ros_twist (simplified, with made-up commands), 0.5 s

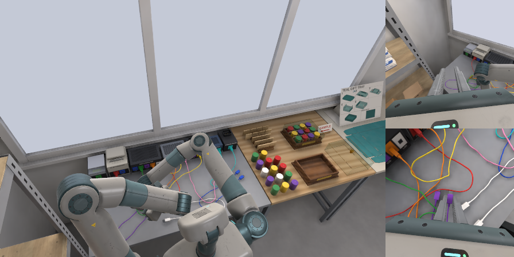R 538 -12 40, 13 -31 -94, -92 -40 0, 17. L 366 156 403, 64 50 -58, 62 -79 0, 30. Base. Camera -183 212 1348, 61 -35 -71, -47 -88 3

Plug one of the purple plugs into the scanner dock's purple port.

right_twist: {linear: {x: 0.062, y: -0.175, z: 0.099}, angular: {x: -0.02, y: -0.01, z: 0.63}}
right_gripper: {position: 0.000}
left_twist: {linear: {x: 0.000, y: 0.000, z: 0.000}, angular: {x: 0.00, y: 0.00, z: 0.00}}
left_gripper: {position: 0.030}
cmd_vel: {linear: {x: 0.000, y: 0.000}, angular: {z: 0.000}}
